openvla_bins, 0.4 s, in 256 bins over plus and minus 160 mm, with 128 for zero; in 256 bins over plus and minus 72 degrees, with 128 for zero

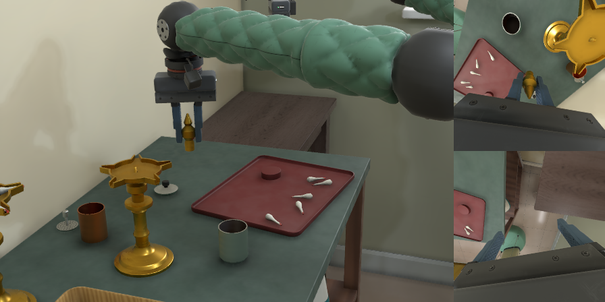R 143 -296 1733, 4 93 37, -3 -37 93, 110. L -72 -30 1206, 4 92 38, -100 4 1, 25. Camera 1457, -4 -93 -37

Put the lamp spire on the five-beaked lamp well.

128 128 128 128 128 128 255 73 128 69 126 79 108 1
